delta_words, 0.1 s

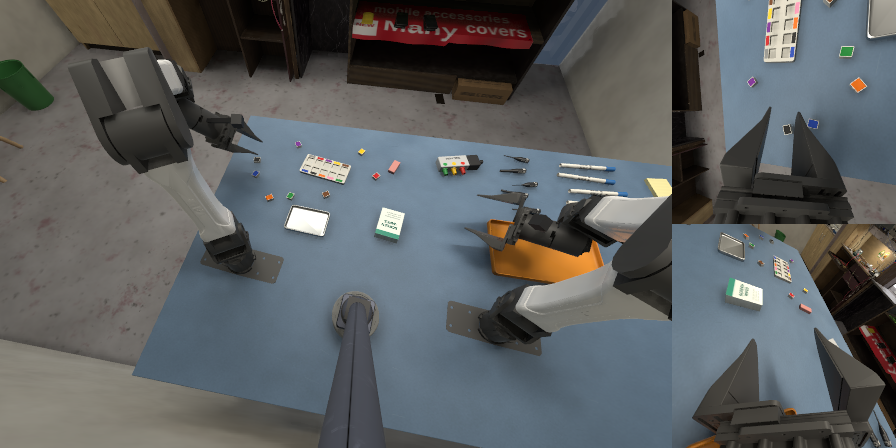R 315 516 299, -76 35 56, 26 -62 74, 75. L -212 525 508, 57 80 21, -36 47 -81, 33. Camera 1426, 0 88 47, 100 0 0

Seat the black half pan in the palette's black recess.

R right 0 L left 8 down 5 away 7 tipaway 6 cw 11 tipleft 11
